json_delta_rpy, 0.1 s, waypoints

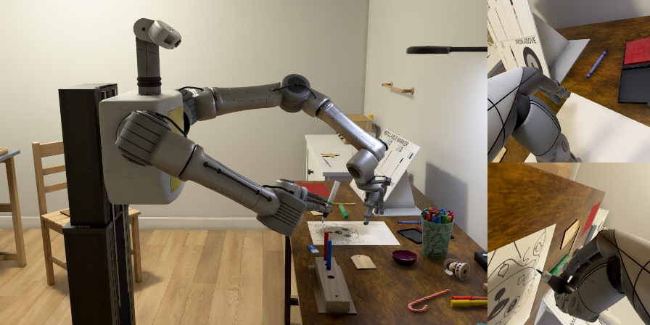R 586 320 66, 91 19 -36, -26 95 -16, 14, tips 16 34 134, 25 64 135, 6 65 135, -11 64 131. L 745 287 54, 1 1 -100, -49 -87 -2, 104, tips 9 10 133, 26 -113 135, 7 -113 135, -11 -44 71. Base. Camera 367 -1307 622, -4 97 -23, 100 4 -1

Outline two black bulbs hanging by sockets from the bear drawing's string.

{"right": {"position": {"x": 0.4, "y": 0.0, "z": 0.6}, "rotation": {"roll": -0.2, "pitch": 0.2, "yaw": -0.3}, "grip": 0.00, "thumb": {"thumb_x": 0.0, "thumb_y": 30.0, "thumb_z": -12.0}, "index": {"index_x": -2.6, "index_y": -15.6, "index_z": -6.1}, "middle": {"middle_x": -0.3, "middle_y": -9.4, "middle_z": -4.0}, "ring": {"ring_x": 0.2, "ring_y": -4.3, "ring_z": -1.9}}, "left": {"position": {"x": -1.8, "y": -1.4, "z": -31.4}, "rotation": {"roll": -1.0, "pitch": -0.8, "yaw": 0.2}, "thumb": {"thumb_x": 0.1, "thumb_y": 0.0, "thumb_z": -0.2}, "index": {"index_x": 0.2, "index_y": 0.2, "index_z": -0.1}, "middle": {"middle_x": -0.1, "middle_y": 0.7, "middle_z": -0.1}, "ring": {"ring_x": 0.0, "ring_y": 0.0, "ring_z": 0.1}}, "base": {"forward": 0.2, "left": -0.7, "turn_left": 0.0}}
